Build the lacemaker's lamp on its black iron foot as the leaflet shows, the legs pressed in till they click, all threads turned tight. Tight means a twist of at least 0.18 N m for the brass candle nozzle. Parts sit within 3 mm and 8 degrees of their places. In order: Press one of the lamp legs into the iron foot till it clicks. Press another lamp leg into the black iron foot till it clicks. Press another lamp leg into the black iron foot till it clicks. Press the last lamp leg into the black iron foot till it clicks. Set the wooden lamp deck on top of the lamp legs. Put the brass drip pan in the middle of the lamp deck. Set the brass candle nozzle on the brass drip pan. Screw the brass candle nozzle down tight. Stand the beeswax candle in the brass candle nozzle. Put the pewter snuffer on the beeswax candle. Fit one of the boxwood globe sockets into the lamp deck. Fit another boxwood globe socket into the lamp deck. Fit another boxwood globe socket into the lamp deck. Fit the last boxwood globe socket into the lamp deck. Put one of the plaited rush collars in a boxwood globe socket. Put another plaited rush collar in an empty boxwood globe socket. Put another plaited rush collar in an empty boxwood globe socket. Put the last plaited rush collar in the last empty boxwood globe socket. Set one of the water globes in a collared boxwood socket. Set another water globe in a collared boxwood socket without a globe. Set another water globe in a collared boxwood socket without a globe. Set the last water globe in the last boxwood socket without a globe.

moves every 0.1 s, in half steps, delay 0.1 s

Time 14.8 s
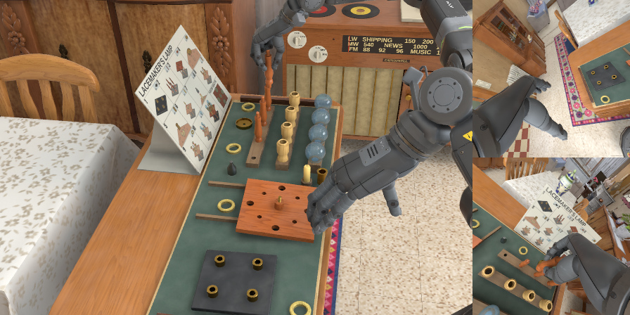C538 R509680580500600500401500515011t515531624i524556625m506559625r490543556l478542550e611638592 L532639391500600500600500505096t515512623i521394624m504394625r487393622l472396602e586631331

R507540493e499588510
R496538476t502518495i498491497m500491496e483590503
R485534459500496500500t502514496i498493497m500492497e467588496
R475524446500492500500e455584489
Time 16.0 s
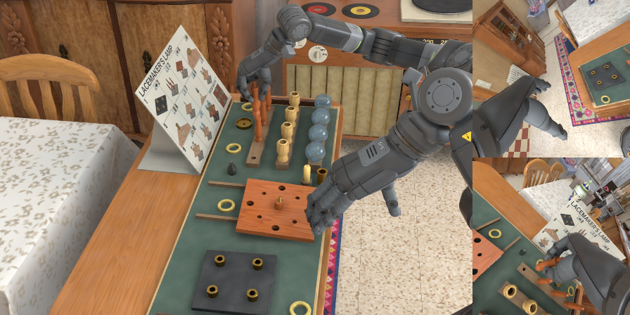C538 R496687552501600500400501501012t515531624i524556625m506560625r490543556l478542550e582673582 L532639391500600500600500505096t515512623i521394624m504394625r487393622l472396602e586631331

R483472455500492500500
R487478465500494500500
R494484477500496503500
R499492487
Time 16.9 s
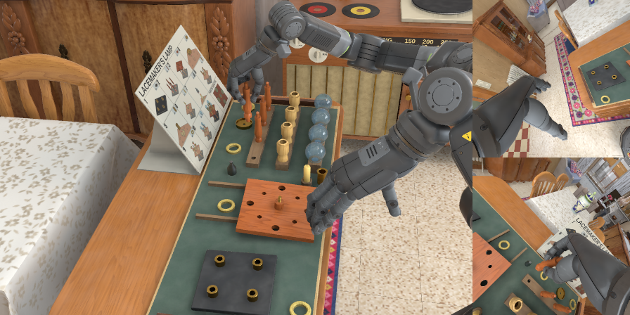C538 R492682543500600500400500495012t515531624i524556625m506560625r490543556l478542550e575673578 L532639391500600500600500505096t515512623i521394624m504394625r487393622l472396602e586631331

R493510456
R486520424501500499500
R480524404501500499500
R478530390
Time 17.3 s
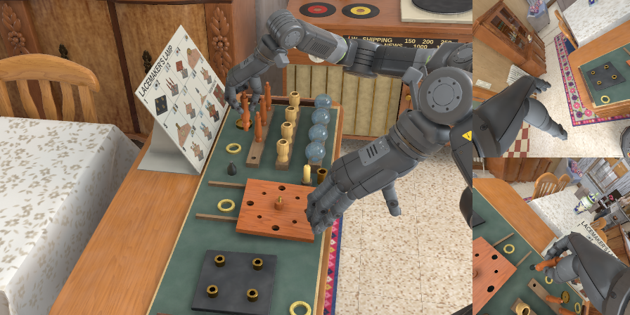C538 R490685531500600501400500495012t515531624i524556625m506560625r490543556l478542550e569676572 L532639391500600500600500505096t515512623i521394624m504394625r487393622l472396602e586631331

R478532384
R479532383e445518433
R478532384500500500500e446514429
R478532387
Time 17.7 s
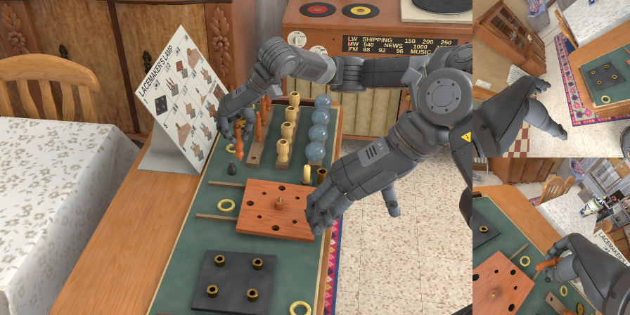C538 R485692508501600501400501495012t515531624i524556625m506560625r490543556l478542550e558680559 L532639391500600500600500505096t515512623i521394624m504394625r487393622l472396602e586631331

R478532384500500500500
R478532384
R478532384500500500500
R479532385t503517494i498492497m499490495
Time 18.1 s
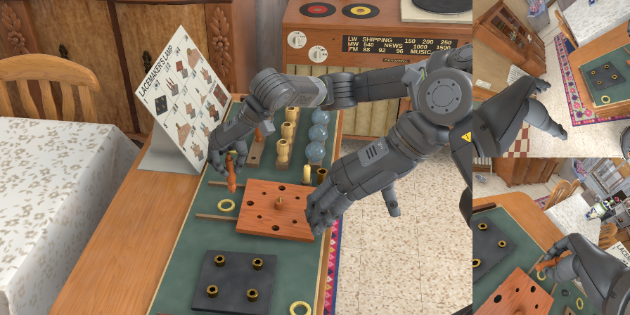C538 R480699485502600501400502495012t515531624i524556625m506560625r490543556l478542550e549683542 L532639390500600500600500505096t515512623i521394624m504394625r487393622l472396602e586631331

R479532385t503519494i498491497
R479532385500500500500t503521493i498490496m499488494
R478532384m500489494
R478532387e482488400
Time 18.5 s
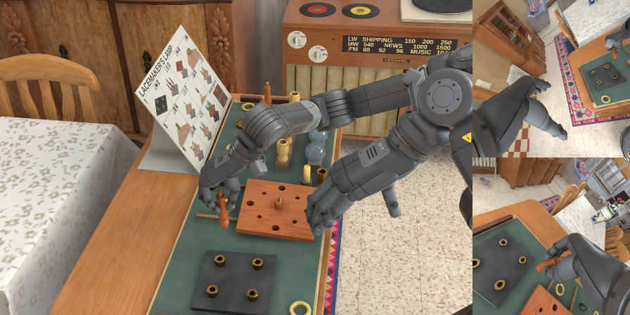C538 R476705462502600501400502495011t516532624i524556625m506559625r490543556l478542550e544683523 L532639390500600500600500505096t515512623i521394624m504394625r487393622l472396602e586631331

R479532388500500500500i497490496e486482398
R478532392
R482534402e495476404
R487534434e497478438
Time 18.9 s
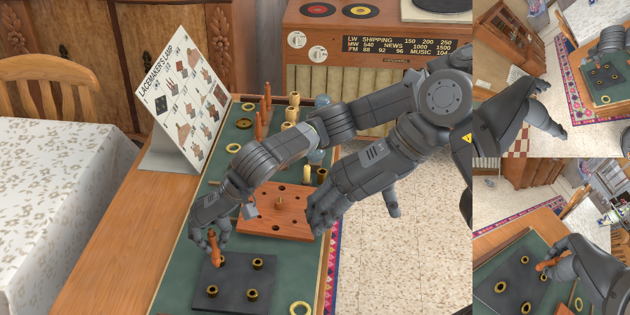C538 R471712441503600502400503495011t516531624i524556625m506559625r490543556l478542550e542680503 L532639390500600500600500505096t515512623i521394624m504394625r487393622l472396602e586631331

R494532466e499484470
R497522492e499492493
R500508500499500501500
R501500504
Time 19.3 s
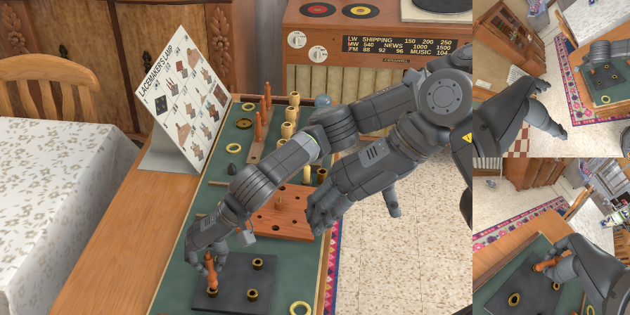C538 R470717436503600502400503495011t516531624i524556625m506559625r490543556l478542550e542677500 L532639390500600500600500505096t515512623i521394624m504394625r487393622l472396602e586631331

hold
hold
hold
hold
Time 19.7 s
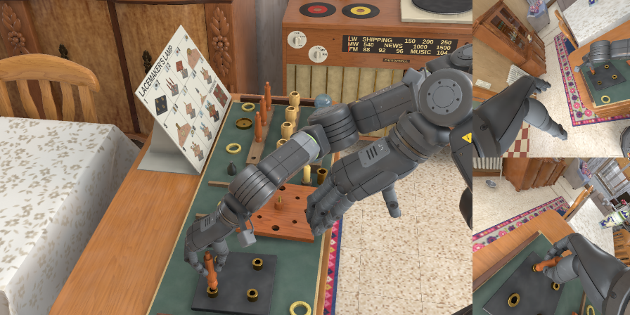C538 R470717436502600502400502495011t516531624i524556625m506559625r490543556l478542550e542677500 L532639390500600500600500505096t515512623i521394624m504394625r487393622l472396602e586631331

R503498506
hold
hold
Rt501521493
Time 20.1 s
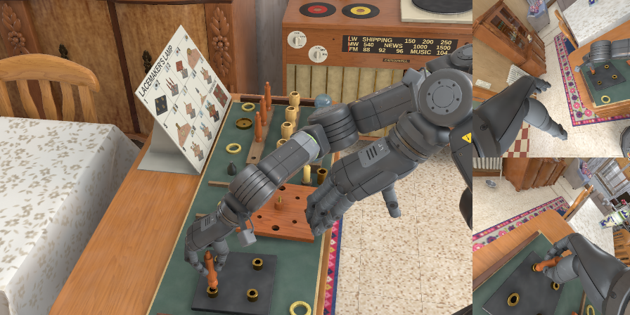C538 R470717436502600502400502495011t516531624i524556625m506559625r490543556l478542550e542678500 L532639390500600500600500505096t515512623i521394624m504394625r487393622l472396602e586631331

hold
Rt501518494i498492497m499490495
R503498503500500503500t501514496i499494498m499491496
R503500503500500506500
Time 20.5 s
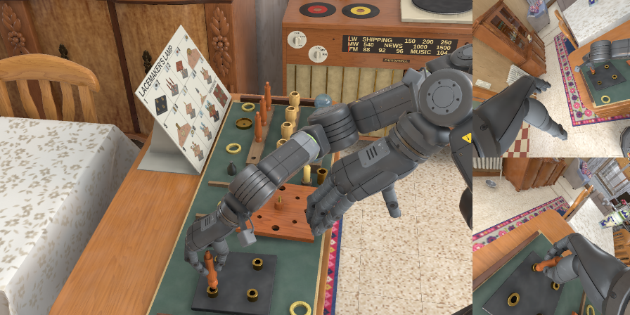C538 R470717436502600502400502495012t515531624i524556625m506560625r490543556l478542550e542678500 L532639390500600500600500505096t515512623i521394624m504394625r487393622l472396602e586631331

R503502503499500507500e497500508
R501500501
hold
hold
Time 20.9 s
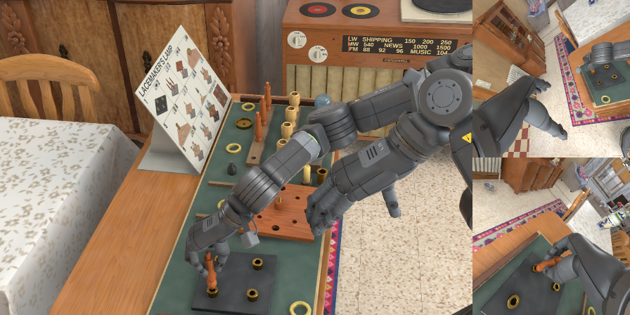C538 R470718436499600501400499495012t515531624i524556625m506560625r490543556l478542550e541678502 L532639390500600500600500505096t515512623i521394624m504394625r487393622l472396602e586631331

R501500501
R501504501
R503506503e499496499
R503508503e499496501
R501504504
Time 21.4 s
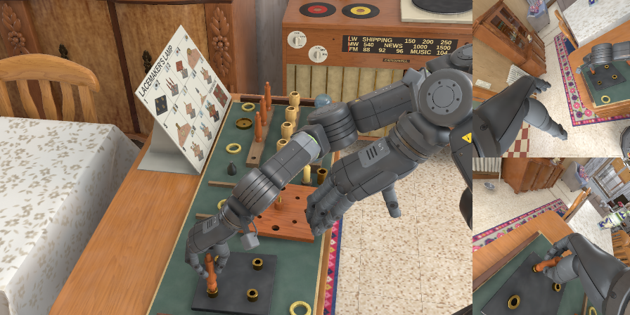C538 R470719436499600501400499495012t515531624i524556625m506560625r490543556l478542550e541677502 L532639390500600500600500505096t515512623i521394624m504394625r487393622l472396602e586631331

hold
hold
hold
R501506501t501519494i498491497m500489495
R501516501t502520493
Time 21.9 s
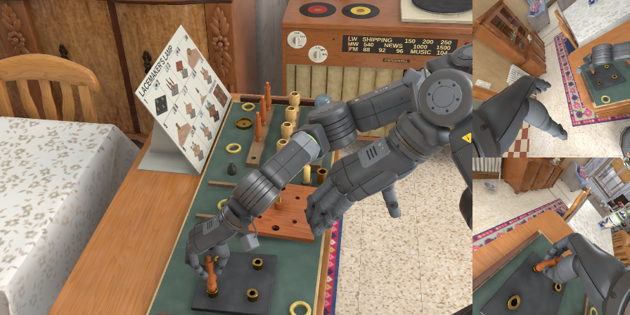C538 R470720436499600501400499495012t515531624i524556625m506560625r490543556l478542550e541678502 L532639390500600500600500505096t515512623i521394624m504394625r487393622l472396602e586631331

R503520503
R503518503
R503522503t502522492i497490496m499488494
R503528503t502524491i497489495m499486493
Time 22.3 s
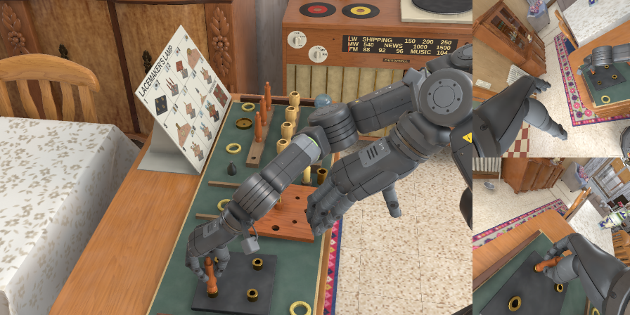C538 R470722436498600501400498495011t515532624i524556625m506560625r490543556l478542550e542679502 L532639390500600500600500505096t515512623i521394624m504394625r487393622l472396602e586631331

Rt503527489i497487494
Rt504529488
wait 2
R501516504
R501508504
R501498504
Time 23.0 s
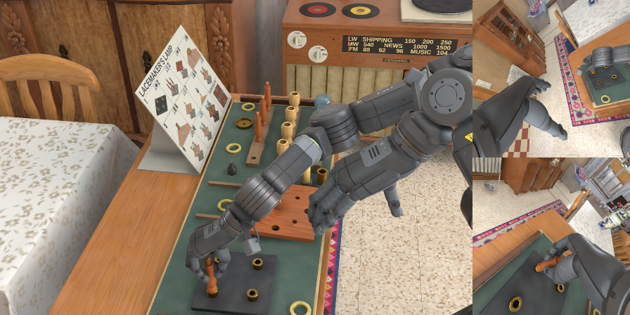C538 R470722436498600501400498495011t515532624i524555625m506560625r490543556l478542550e542679501 L533639390500600500600500505096t515512623i521394624m504394625r487393622l472396602e586631331

R501492504
R501492504
R503492503t503525490i497488495m500487494
Rt503527489
